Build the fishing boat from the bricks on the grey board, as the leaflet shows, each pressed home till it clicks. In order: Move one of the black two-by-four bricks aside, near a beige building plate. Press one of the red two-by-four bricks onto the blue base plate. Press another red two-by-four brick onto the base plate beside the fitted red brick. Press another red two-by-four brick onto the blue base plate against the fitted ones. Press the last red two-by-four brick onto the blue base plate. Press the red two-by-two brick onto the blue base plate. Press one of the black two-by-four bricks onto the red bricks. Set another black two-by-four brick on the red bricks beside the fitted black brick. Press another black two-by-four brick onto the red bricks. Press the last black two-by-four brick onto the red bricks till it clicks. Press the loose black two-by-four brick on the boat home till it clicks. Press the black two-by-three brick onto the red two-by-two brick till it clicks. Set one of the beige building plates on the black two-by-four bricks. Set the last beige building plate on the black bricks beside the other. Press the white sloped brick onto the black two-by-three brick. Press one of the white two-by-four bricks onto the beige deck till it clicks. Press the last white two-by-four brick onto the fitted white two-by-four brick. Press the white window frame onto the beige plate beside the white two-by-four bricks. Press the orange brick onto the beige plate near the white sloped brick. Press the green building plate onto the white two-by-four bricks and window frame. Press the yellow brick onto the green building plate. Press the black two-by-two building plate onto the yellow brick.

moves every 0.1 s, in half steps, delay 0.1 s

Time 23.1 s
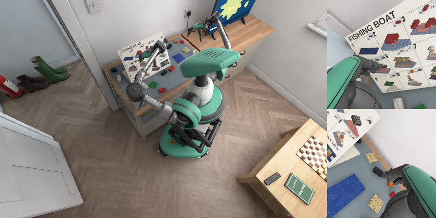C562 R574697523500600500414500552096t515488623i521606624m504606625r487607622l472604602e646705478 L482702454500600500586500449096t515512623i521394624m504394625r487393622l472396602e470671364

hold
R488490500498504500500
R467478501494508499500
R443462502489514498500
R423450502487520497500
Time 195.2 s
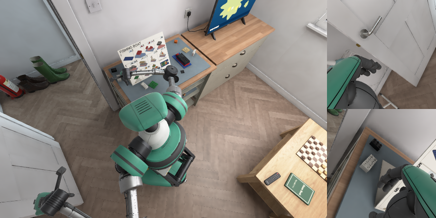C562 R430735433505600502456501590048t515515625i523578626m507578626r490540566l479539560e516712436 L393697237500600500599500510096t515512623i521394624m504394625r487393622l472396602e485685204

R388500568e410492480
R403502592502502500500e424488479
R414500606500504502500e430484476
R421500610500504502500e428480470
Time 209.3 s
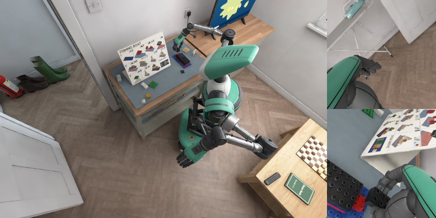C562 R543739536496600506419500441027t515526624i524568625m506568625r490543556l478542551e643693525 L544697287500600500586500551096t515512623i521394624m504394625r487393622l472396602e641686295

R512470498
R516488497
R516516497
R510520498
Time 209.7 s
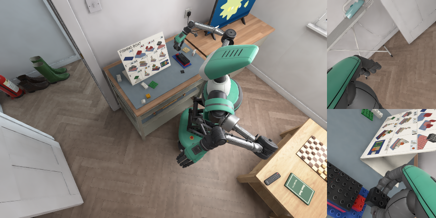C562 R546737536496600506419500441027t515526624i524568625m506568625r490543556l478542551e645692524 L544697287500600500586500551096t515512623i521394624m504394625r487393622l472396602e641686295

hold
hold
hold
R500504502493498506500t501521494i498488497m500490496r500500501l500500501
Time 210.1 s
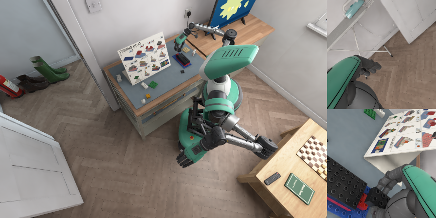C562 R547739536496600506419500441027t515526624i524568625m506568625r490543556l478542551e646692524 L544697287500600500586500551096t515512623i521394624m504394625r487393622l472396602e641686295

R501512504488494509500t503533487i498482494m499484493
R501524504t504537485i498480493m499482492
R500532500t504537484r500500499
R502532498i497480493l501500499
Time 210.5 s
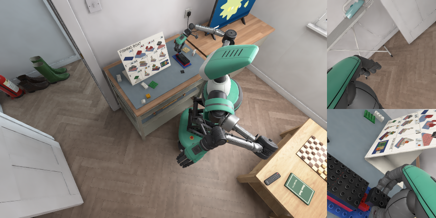C562 R547743536492600500421494439025t515527624i524567625m506567625r490543557l478542552e646693524 L544697287500600500586500551096t515512623i521394624m504394625r487393622l472396602e641686295

R502526500t505537484
R502518500
R500512500
R500508500
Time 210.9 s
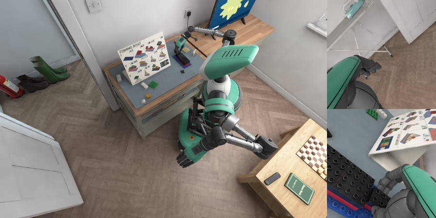C562 R547748536492600500421494439025t515527624i523567625m506567625r490543556l479542551e646694524 L544697287500600500586500551096t515512623i521394624m504394625r487393622l472396602e641686295

hold
R499500496
R499498494
R498498492
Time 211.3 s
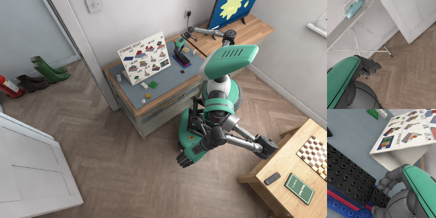C562 R547748535492600500421494439025t515527624i523567625m506567625r490543556l479542551e646693524 L544697287500600500586500551096t515512623i521394624m504394625r487393622l472396602e641686295

R498500492
R499500494504500497500
R499500496507500494500
R499502496509500494500
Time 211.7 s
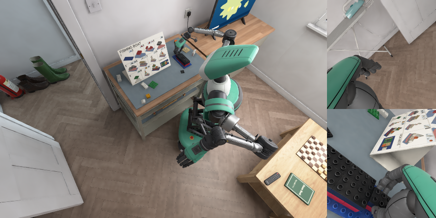C562 R546748534494600503421497439025t515527624i523567625m506567625r490543556l479542551e645693524 L544697287500600500586500551096t515512623i521394624m504394625r487393622l472396602e641686295

R500506498507500494500
R500512498
R500520500502500498500
R500528500
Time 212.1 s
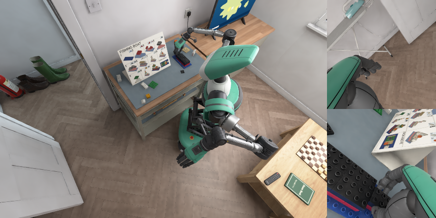C562 R546749534496600506421500439025t514527624i523567625m506567624r490543556l479542551e645692524 L544697287500600500586500551096t515512623i521394624m504394625r487393622l472396602e642686295

R502532500
R502532502i498482494
R502532502499498496500
hold
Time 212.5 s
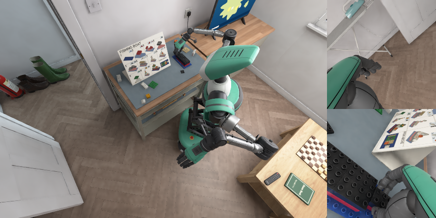C562 R546749534495600507421501439025t514526624i522566624m506566623r490543556l479542551e645692524 L544698286500600500586500551096t515512623i521394624m504394625r487393622l472396602e642686295

hold
R502518500
R502510498
R502504500
R502500502498498498500
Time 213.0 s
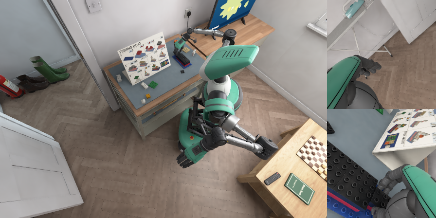C562 R546749534496600507421501439025t514526624i522566624m506566623r490543556l479542551e645692524 L544697287500600500586500551096t515512623i521394624m504394625r487393622l472396602e641686295

R503498505493498506500
R506498507488500509500
R504498509489500506500
R502500508
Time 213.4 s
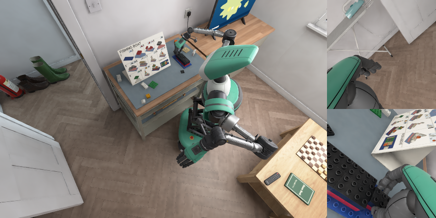C562 R547749535493600501421495438025t515526624i522567625m506566624r490543556l479542551e645693524 L544697287500600500586500551096t515512623i521394624m504394625r487393622l472396602e641686295

R500502502
R500502498
R499502496
R498502492
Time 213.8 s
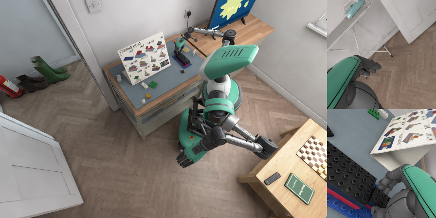C562 R547749535492600500422494438025t515526624i522567625m506566624r490543556l479542551e645693524 L544697287500600500586500551096t515512623i521394624m504394625r487393622l472396602e641686295

R498502490
R498502490
R498502492504500497500
R499502494507500494500
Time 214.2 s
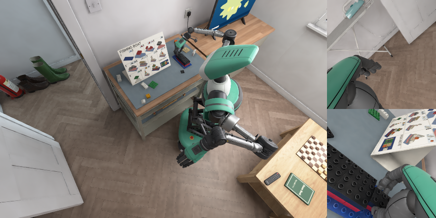C562 R546749533493600501421495438025t514526624i522566625m506566624r490543556l479542551e645693524 L544697287500600500586500551096t515512623i521394624m504394625r487393622l472396602e641686295

R499504496509500494500
R500508498507500494500
R500510498
R500514498502500498500
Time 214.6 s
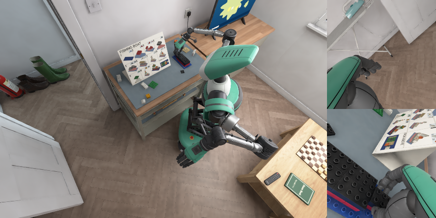C562 R546749533496600506421500438025t514526624i522566625m506566624r490543556l479542551e645692524 L544697287500600500586500551096t515512623i521394624m504394625r487393622l472396602e642686295

R500518500
R500520500
R502522500
hold
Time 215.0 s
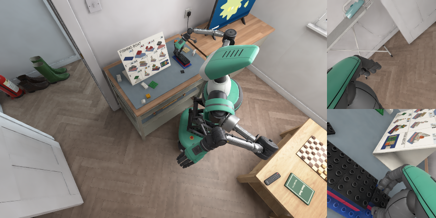C562 R546749533495600507421501438025t514526624i522566624m506566623r490543556l479542551e645692524 L544697287500600500586500551096t515512623i521394624m504394625r487393622l472396602e642686295

hold
R500512500500500498500
R500504498500500500500e504508499
R500500498
R500498498t504530489i499486496m500487496
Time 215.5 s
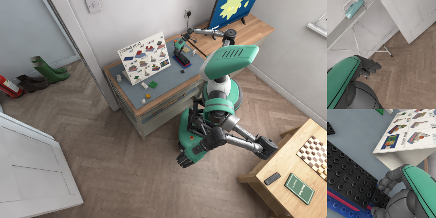C562 R546749533495600507421500439025t514526624i522566625m506566624r490543556l479542551e645693524 L544697287500600500586500551096t515512623i521394624m504394625r487393622l472396602e641686295

R500498498t501510498i500495499m500495499
Rt500499500i499500500m500500499
Rt500499500i500501500m500501499
Rt500499500i500502500m500502500
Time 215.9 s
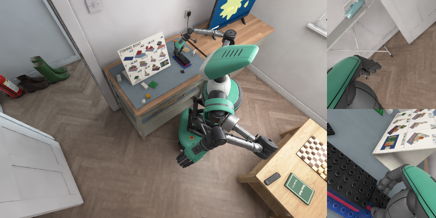C562 R546749533495600507421501438030t514523624i522568625m506568624r490543556l479542551e645693524 L544697287500600500586500551096t515512623i521394624m504394625r487393622l472396602e642686295

Rt500499500i500502500m500502500
Rt500497499i500503500m500503500
hold
R500496500t501497500r500498502l500498502
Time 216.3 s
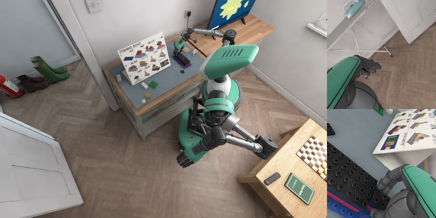C562 R546749533495600507421501438035t514521624i523571625m506571624r490543556l479542551e645693524 L544697287500600500586500551096t515512623i521394624m504394625r487393622l472396602e642686295

R500488500t501499500m500501501r500497504l500498505
R502476500t501501500i501501500r500498506l500499504
R500468500493500495500t500501500l500500502
R498466502486500491500t500501501r500500502l501499504
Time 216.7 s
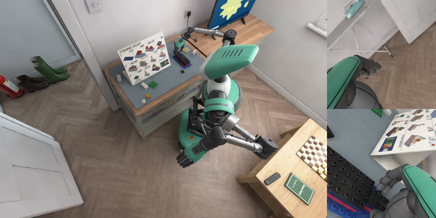C562 R546744533496600505421501438037t515520624i523572625m506572625r490540562l478540555e645693524 L544697287500600500586500551096t515512623i521394624m504394625r487393622l472396602e642686295

R496478503488500492500r500500502l501499504
Rr500500502
Rt500501500m500501501r500500502
Rr500500502l500500501
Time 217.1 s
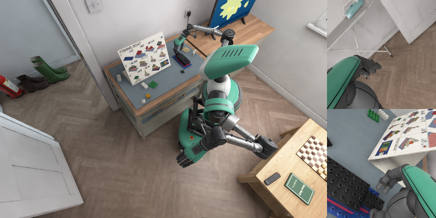C562 R546742533500600500421500438036t515521625i524572625m506572625r490540564l479539559e643693525 L544697287500600500586500551096t515512623i521394624m504394625r487393622l472396602e642686295

hold
hold
R500502500r500500501
R500502500
R500502500
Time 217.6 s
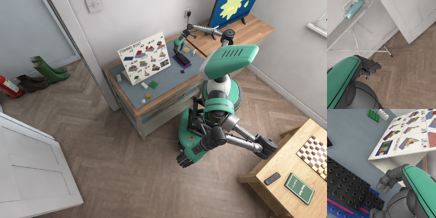C562 R546742533500600500421500438036t515521625i524572625m506573626r490540566l479539560e643693525 L544697287500600500586500551096t515512623i521394624m504394625r487393622l472396602e642686295

hold
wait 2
Rt500506500i500496501m500494500
R498500500
Rt500505500i500495500m500494500
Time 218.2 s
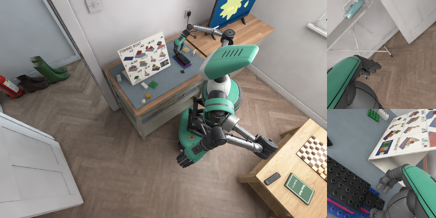C562 R546742533500600500421500438031t515524625i524570626m506570626r490540566l479539560e642693525 L544697287500600500586500551096t515512623i521394624m504394625r487393622l472396602e642686295

Rt500505500i500493500m500494500
Rt500505500i500493500m500494500
Rt500505500i500494500m500494500
Rt500505500i500493500m500494500
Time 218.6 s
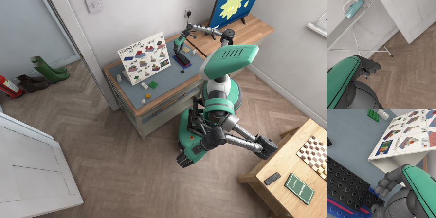C562 R546742533500600500421500438017t515531625i524562626m506562626r490540566l479539560e642693525 L544697287500600500586500551096t515512623i521394624m504394625r487393622l472396602e642686295

Rt500505500
Rt500501499i500498499m500498499
Rt500507498i499496498m500496498r500500499l500500499
R500502500t500502500i500499500m500499500r499500500l500501500
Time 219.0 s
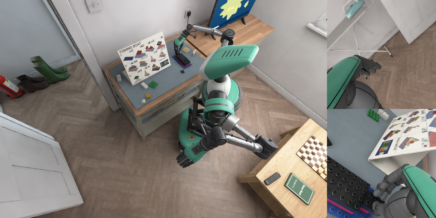C562 R546742533500600500421500438007t515535624i524557625m506557625r490540566l479539560e642693525 L544697287500600500586500551096t515512623i521394624m504394625r487393622l472396602e642686295

R500508500
R500514500r500500501
R500516500
R502518502i500501500l500499500
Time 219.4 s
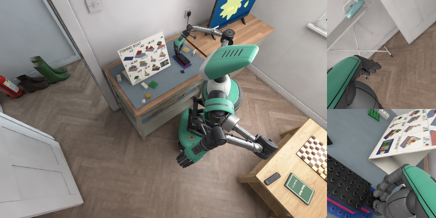C562 R546743533500600500421500438004t515537624i523555625m506556625r490540566l479540560e642693525 L544697287500600500586500551096t515512623i521394624m504394625r487393622l472396602e642685295

R502524502
R502528502i501502500
R501532504
Ri501502501
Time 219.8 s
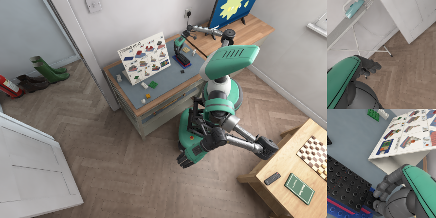C562 R546744533499600501421499439003t515537624i524555625m506556625r490540566l478539560e642693525 L544697286500600500586500551096t515512623i521394624m504394625r487393622l472396602e642685295

R500532502i500502501m500501500
hold
Ri500503501
Rt501501500i501503501
R501534504
Ri501504501
hold
Rt501500501
R500524502t501500501i501504502
R500512502t501502500i500501501m500499500r500500499
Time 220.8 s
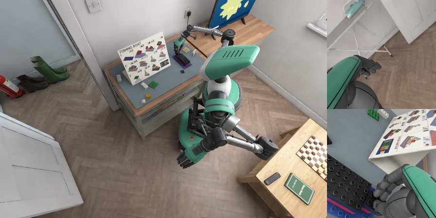C562 R546744533499600501421500439003t515538624i524556625m506557625r490540566l478539560e642693525 L544697286500600500586500551096t515512623i521394624m504394625r487393622l472396602e642686295

R500502502t501507498i499497500m500496499r500500497l501501498
R500492500t501505498m500497499
R498476500t500502499i500499499r500500497l501500497
R500466500t499495501i501502500m500503501r500500502l500500502
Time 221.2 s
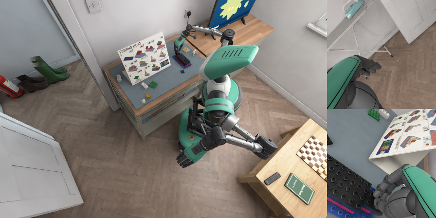C562 R546742533500600500421500438000t516543623i523554625m506554624r490540564l479540558e642693525 L544697287500600500586500551096t515512623i521394624m504394625r487393622l472396602e641686295

R500478500r500500502l500500502
Rm500502501l500500502
R500500500r500500501
R500500500
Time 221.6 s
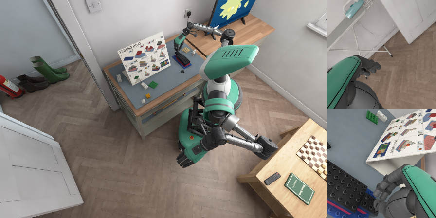C562 R546739533500600500421500438003t515538624i524556625m506556625r490540565l479539559e642693525 L544697287500600500586500551096t515512623i521394624m504394625r487393622l472396602e642686295

R500502500
R502518498
R504532497
R502532498
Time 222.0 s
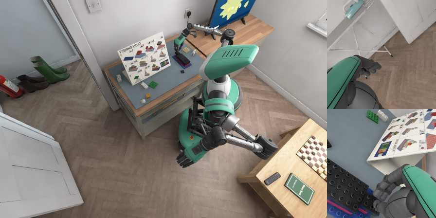C562 R546742533500600500421500438003t515538624i524556625m506556625r490540566l479539559e643693525 L544697287500600500586500551096t515512623i521394624m504394625r487393622l472396602e642686295

R500524500
R500518500
R502524502
R502528502
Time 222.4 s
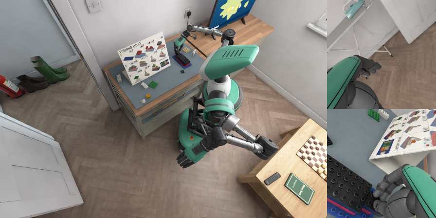C562 R546744533499600500421499439003t514538624i524555625m506555625r490540566l479539559e643693525 L544697287500600500586500551096t515512623i521394624m504394625r487393622l472396602e642685295

R502532502i500502501
Rm500502500
Rt501500501
Ri501503502m501502501
Rt502500501m500500501
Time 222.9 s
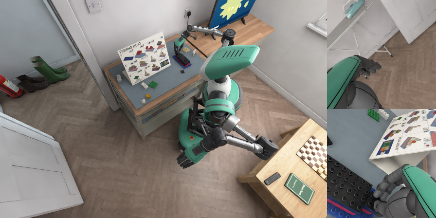C562 R546744532499600501421499439003t514538624i523554625m507557625r490540566l479539559e643693525 L544698286500600500586500551096t515512623i521394624m504394625r487393622l472396602e642685295

R501534504i501504501m500499500
Ri501505501
Rt502499500
hold
Rt503498501i501504502
R500524502i501505502
R500512502
R500502502
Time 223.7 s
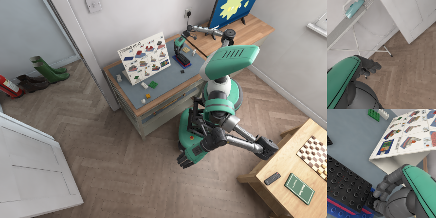C562 R546744533499600501421500439003t514538625i523555625m506556625r490540566l479539559e643693525 L544697287500600500586500551096t515512623i521394624m504394625r487393622l472396602e641686295

R500492502t503498500i501506502
R500478500
R500466498t499500499i500499499
R500476500t498501500i499496499
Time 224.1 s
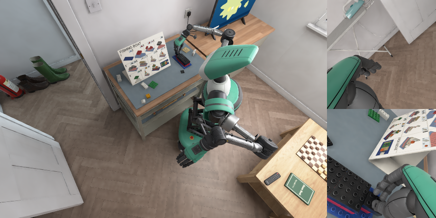C562 R546740533500600500421500438007t517536625i524561627m506556625r490540566l479539559e643693525 L544697287500600500586500551096t515512623i521394624m504394625r487393622l472396602e642686295

hold
Ri500498499
hold
R500504500
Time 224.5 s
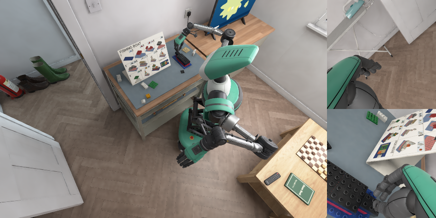C562 R546738533500600500421500438004t516537625i524556625m506556625r490540566l479539559e643693525 L544697287500600500586500551096t515512623i521394624m504394625r487393622l472396602e642686295

R500518500
R500532500
R500532500
R500524500
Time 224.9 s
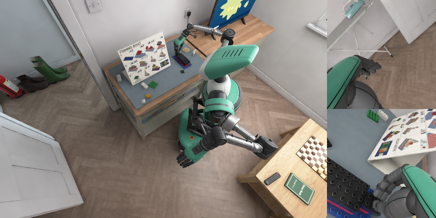C562 R546743533500600500421500438004t515537625i524556625m506556625r490540566l479539559e643693525 L544697287500600500586500551096t515512623i521394624m504394625r487393622l472396602e642686295

R502518500
R502524500
R500530502
R500534502t500499500i500501501
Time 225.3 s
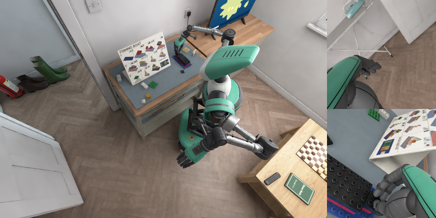C562 R546744533499600501421500439003t515538624i524556625m506556625r490540566l479539559e643693525 L544697286500600500586500551096t515512623i521394624m504394625r487393622l472396602e642685295

hold
hold
Rt501500500
Ri500503501
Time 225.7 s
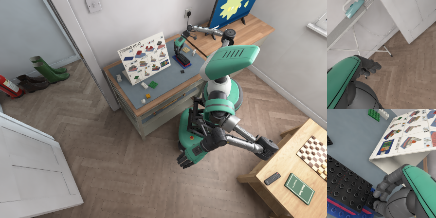C562 R546744532499600501421499439004t514536624i523554625m506556625r490540566l479539559e643693525 L544698286500600500586500551096t515512623i521394624m504394625r487393622l472396602e642685295

hold
R501534504t502501500i501504502
hold
Rm500501501
Ri501506502
R501524504t503502500
R501512504i501507502
R501502504t503502500
R500492502
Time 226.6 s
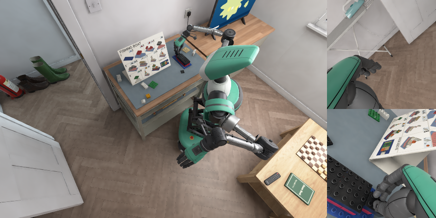C562 R546744533500600500421500438003t516538624i523555625m506556625r490540566l479539559e643693525 L544697287500600500586500551096t515512623i521394624m504394625r487393622l472396602e641686295

R498478500t499500500i501506501
R498468500t498499500i501500500e496508503
R500476500i500497499m500500499e496508503
Ri499496499
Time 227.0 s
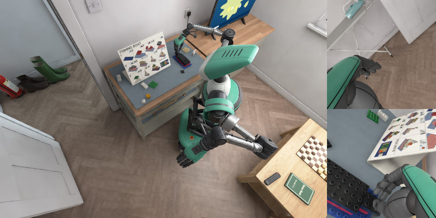C562 R546739533500600500421500438006t516538624i525560627m506557626r490540566l479539559e642694525 L544697287500600500586500551096t515512623i521394624m504394625r487393622l472396602e642686295

Ri499497499
hold
Rt500496500i500503499m500503500
R500498502500502500500t500491500i500509500m500509500
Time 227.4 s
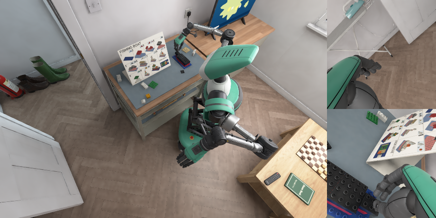C562 R546738533500600500421500438006t515537624i524557625m506557625r490540566l479539559e642694525 L544697287500600500586500551096t515512623i521394624m504394625r487393622l472396602e642685295

R501496506500504500500t500486500i500514500m500514500
R503496504t500483500i500516500m500516500
Rt500486500i500513500m500513500
R500500500
